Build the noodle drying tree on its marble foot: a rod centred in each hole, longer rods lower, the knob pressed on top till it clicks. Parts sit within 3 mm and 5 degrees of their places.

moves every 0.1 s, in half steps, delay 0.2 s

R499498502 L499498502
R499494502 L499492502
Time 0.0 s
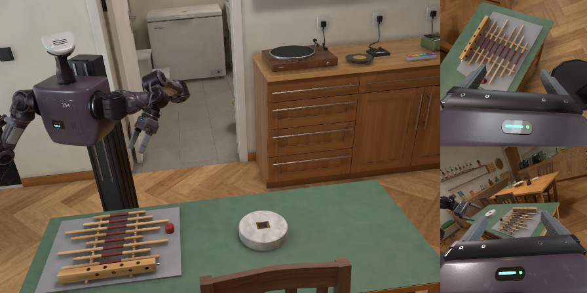C528 R280656589574507433434530431110e222717668 L404678583456573448448527581110e438661687

R499480502e500482500 L499478502e500482500
R499466504e503466503 L499466502e499464502
R499460504e504460506 L499462504e499458502
R499470504e503470503 L499470504e499470502
R499484502e500486500 L499484502
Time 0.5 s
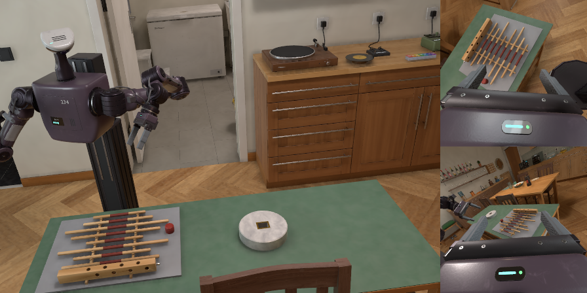C528 R280651589574507433434530431110e222712668 L404673583456573448448527581110e438657687

hold
hold
hold
hold
B500501501
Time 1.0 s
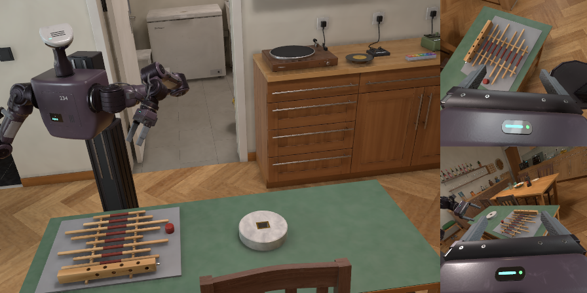C528 R280648589574507433434530431110e222708668 L404670583456573448448527581110e438653687

B502504506
B505509514
B507515523
B510521530
B512526537
B514531544
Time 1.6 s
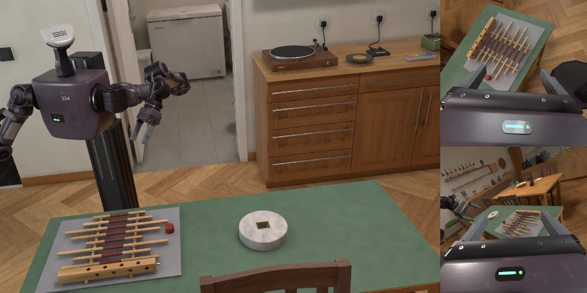C528 R286648585576507436437530428110e226708661 L410670584458573446445527579110e441653688

B515535551
B517539557
B518543563
B519546567
B521549572
